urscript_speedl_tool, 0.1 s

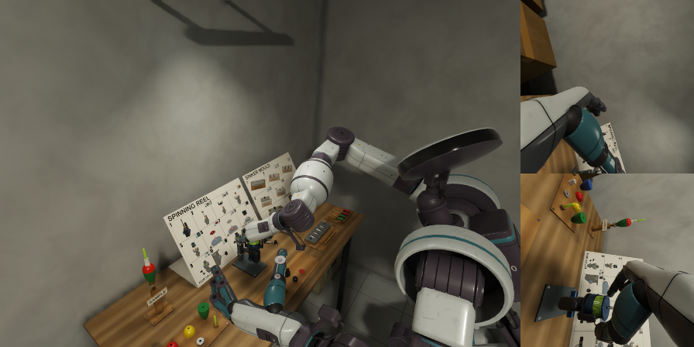R -43 650 854, -19 68 71, -97 -2 -24, 39, tips 21 16 153, 21 97 154, 9 54 91. L -33 408 436, -14 -12 98, 97 -24 11, 119, tips 21 14 152, 30 -130 154, 6 -130 154. Base. Camera 817, -1 41 91, 100 3 0

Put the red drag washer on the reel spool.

speedl(in_tool([-0.008, -0.001, -0.006, 0.00, 0.00, 0.00]), a=5) # right
rq_move(176) # right
set_thumb([0.004, 0.011, -0.001]) # right
set_index([0.000, 0.000, 0.000]) # right
set_middle([0.000, 0.000, 0.000]) # right
speedl(in_tool([0.000, 0.000, 0.000, 0.00, 0.00, 0.00]), a=5) # left
rq_move(0) # left
set_thumb([0.000, 0.000, 0.000]) # left
set_index([0.000, 0.000, 0.000]) # left
set_middle([0.000, 0.000, 0.000]) # left
set_base([0.000, 0.000, 0.00])
